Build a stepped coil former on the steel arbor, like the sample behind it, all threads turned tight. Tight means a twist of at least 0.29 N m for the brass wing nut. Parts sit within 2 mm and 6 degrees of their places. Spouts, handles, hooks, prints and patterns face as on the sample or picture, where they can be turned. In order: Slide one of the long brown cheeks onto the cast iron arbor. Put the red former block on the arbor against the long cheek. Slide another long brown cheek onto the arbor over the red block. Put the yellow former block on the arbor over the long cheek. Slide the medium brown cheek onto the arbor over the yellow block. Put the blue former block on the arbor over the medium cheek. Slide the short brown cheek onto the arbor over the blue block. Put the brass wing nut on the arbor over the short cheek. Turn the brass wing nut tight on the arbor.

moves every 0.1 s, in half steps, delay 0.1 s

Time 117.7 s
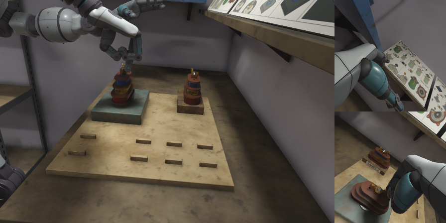C526 R469547417508600503599492508000t530555600i525563655m508554593e462460305 L481510481569493428434534433119t521514652i530370654m506370654e317533524

R453502516e506512528
R461502534e510514545
R476500548e510512554
R496502552e510510554
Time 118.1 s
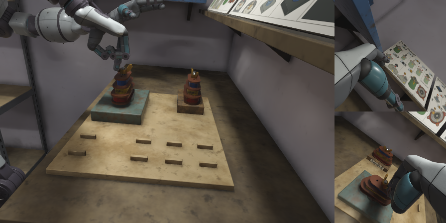C526 R462548422508600503599492507000t530555600i525563655m508554593e464463313 L481510481569493428434534433119t521514652i530370654m506370654e317533523

R517500551i500497499e508504545
R534500539i500496499e506498528
R548500524i500497499e502494509
R553500500i500499500e499490487
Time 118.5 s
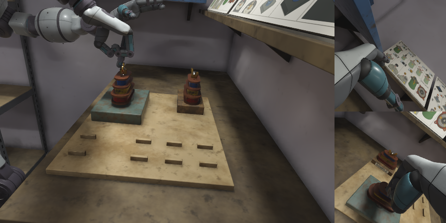C526 R467548430508600502599492508000t530554600i526558653m508554593e465463320 L481510481569493428434534433119t521514652i530370654m506370654e317533523

R550500481e497490470
R538500462i500502501e494490455
R522500452i500502501e490492448
R500500447i499502501e488494448
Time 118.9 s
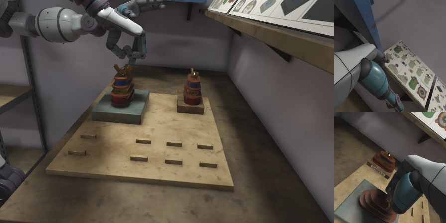C526 R475548424508600503599492508000t530554600i526559653m508554593e464461312 L481510481569493428434534433119t521514652i530370654m506370654e317533523

R483500451e488496454
R464504463e492502471
R454502479e496506489
R448502502e503510513
